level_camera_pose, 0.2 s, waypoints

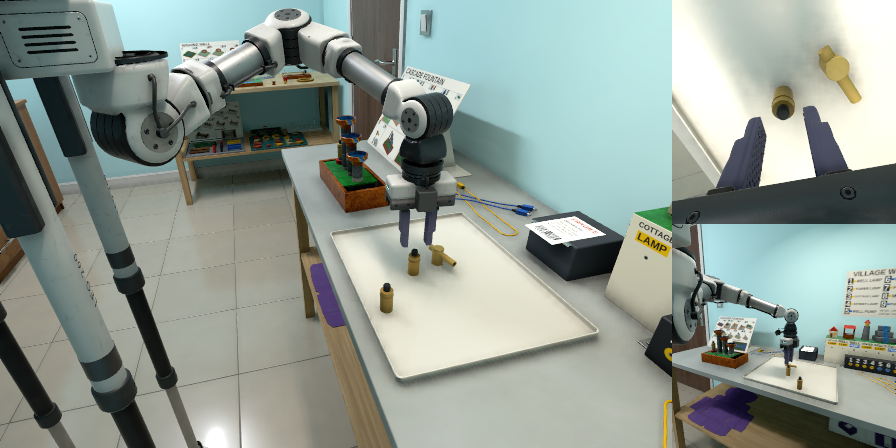R 133 380 625, -1 100 0, 99 1 11, 33. Base. Camera 1262, -2 48 88, 100 4 0
R533595406499600500599501511033 B500500500

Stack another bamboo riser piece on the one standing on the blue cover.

R533595406500600500599500511033
